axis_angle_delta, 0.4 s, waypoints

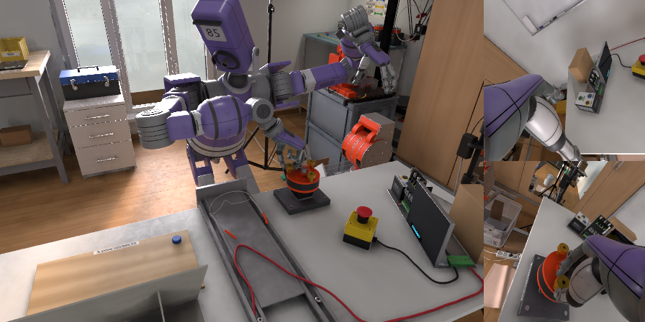R 423 45 135, 0 0 -100, 35 94 -1, 18, tips 14 30 124, 24 62 126, 7 64 125, -10 41 58. L 379 372 335, 0 0 -100, -94 -34 0, 96, tips 15 12 123, 21 -106 124, 4 -106 125, -13 -107 122. Base. Camera 1212 -469 688, -79 35 -50, 41 91 -1

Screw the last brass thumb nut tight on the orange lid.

right position: 0.0 0.0 0.0; rotation: 0.00 0.00 -1.00 49.4; gripper: 0.3; thumb: 0.3 1.3 -0.3; index: -0.1 -0.7 -0.2; middle: 0.0 -0.6 -0.2; ring: -0.1 0.1 -0.2
left position: 0.0 0.0 0.0
base: 0.0 0.0 0.0
